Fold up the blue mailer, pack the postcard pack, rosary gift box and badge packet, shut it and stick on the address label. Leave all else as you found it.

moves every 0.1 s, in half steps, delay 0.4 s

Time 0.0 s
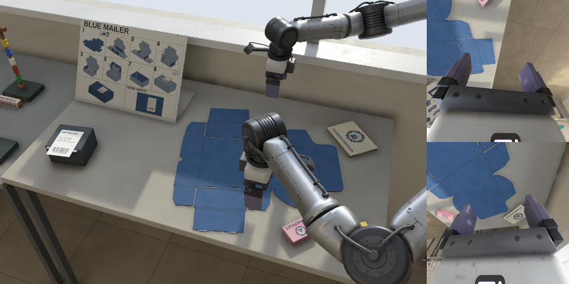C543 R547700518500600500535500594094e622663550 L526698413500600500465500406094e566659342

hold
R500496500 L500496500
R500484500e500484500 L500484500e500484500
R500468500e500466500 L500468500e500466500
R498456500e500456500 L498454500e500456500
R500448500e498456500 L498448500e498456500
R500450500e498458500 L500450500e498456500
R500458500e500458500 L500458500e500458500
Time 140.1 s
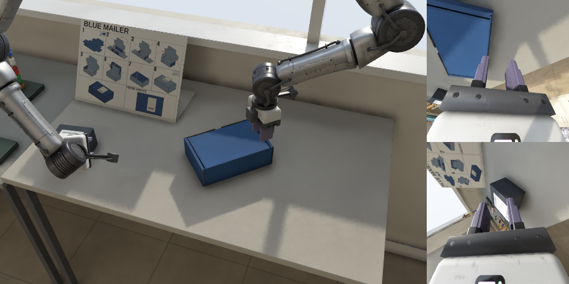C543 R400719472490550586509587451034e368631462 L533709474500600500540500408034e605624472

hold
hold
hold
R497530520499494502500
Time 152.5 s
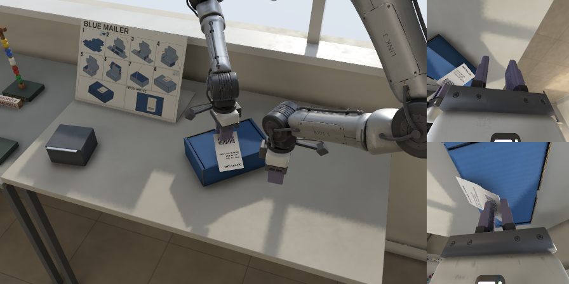C543 R506722487500600501461499592015e493639558 L539709435500600500472500404034e593624387

R500502500495500498500
R499506503489500496500
R497510508484500494500
R497514508481500492500
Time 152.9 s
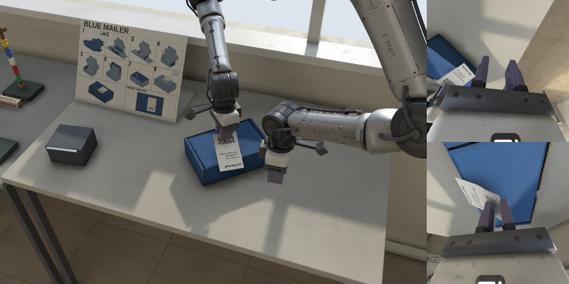C543 R506722487500600501461500592015e493639558 L539709434500600500472500404034e593624387

R497516508477500489500
R497514508474500488500
R498508505470500488500e460494528
R500502500468500489500e459494526
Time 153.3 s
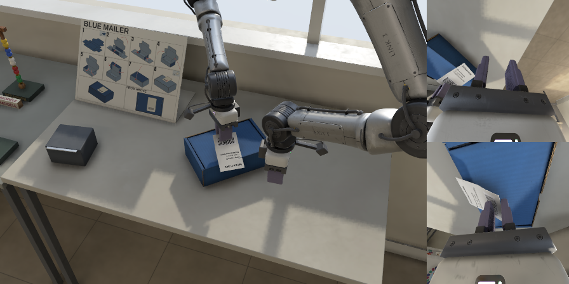C543 R506724488505599489461512592015e489638562 L539709434500600500472500404034e593624387

R501498497469500486500
R501496497469500486500
R499496498467500487500
R500496500467500487500
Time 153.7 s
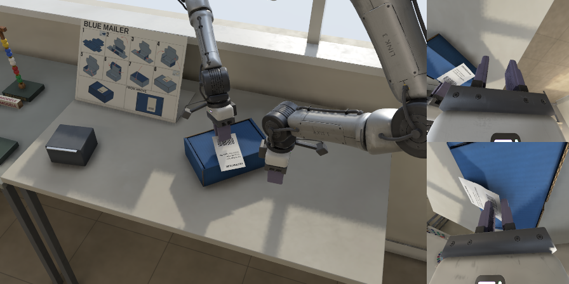C543 R506726489513594468463535586015e481636568 L539709434500600500472500404034e593624387

R502498499467500487500
R501498497467500487500
R501498497467500487500
R501498497466500485500
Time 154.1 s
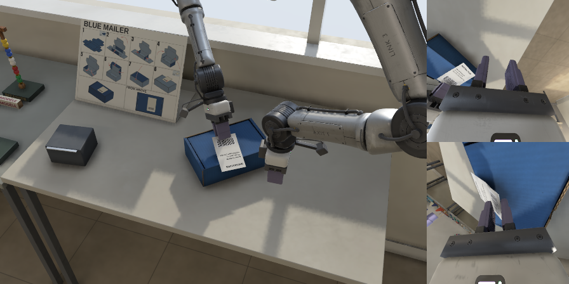C543 R506725488523581446468558575015e474635572 L539709434500600500472500404034e593624387

R501498497468500484500
R501496497469500486485
R501496497467500487500
R501496497470500488500
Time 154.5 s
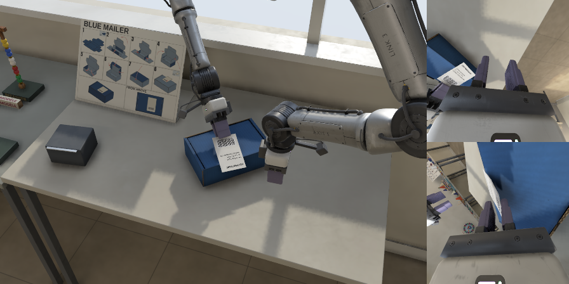C543 R506725488530562428476578558015e468636571 L539709434500600500472500404034e593624387

R501496497481500493500
hold
hold
hold
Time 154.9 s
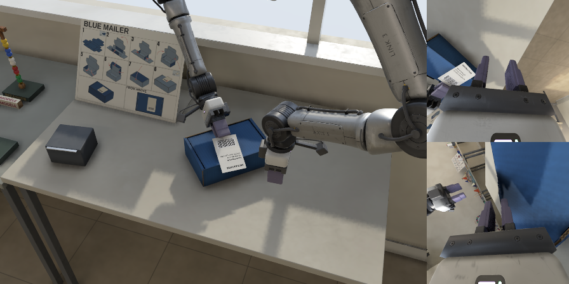C543 R506724487535540416484591537013e465639567 L539709434500600500472500404034e593624387

hold
hold
hold
R498500501
hold
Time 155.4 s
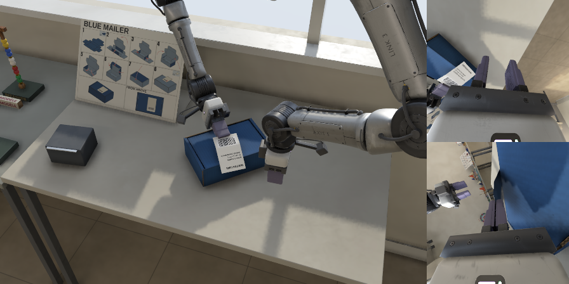C543 R506724487536538415485593535000e465640567 L539709434500600500472500404034e593624387

hold
R500500500
hold
R501500502499498498500 L498500505500498500481
R501490502499494498500 L481506531500484500500
R499480503500490500500 L464512559500470500500
R496476506501490502500 L455514574500466500500
R497474508500490500500 L457514573500464500500
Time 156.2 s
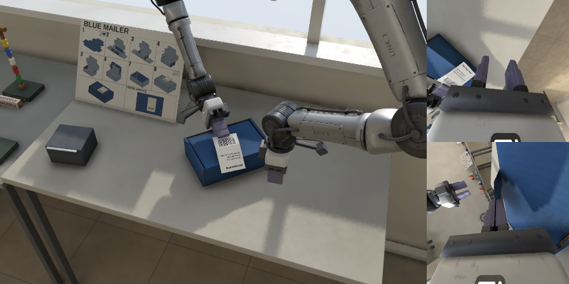C543 R506724487536538415485593535000e464640566 L539709434500600500472500404034e593624387

R501476511499490498500 L460514570500464500500
R498480514500492500500 L458514571500466500500e468546564
R497482521 L456512572500466500500e465542565
R495484527 L456512572500464500500e467538571
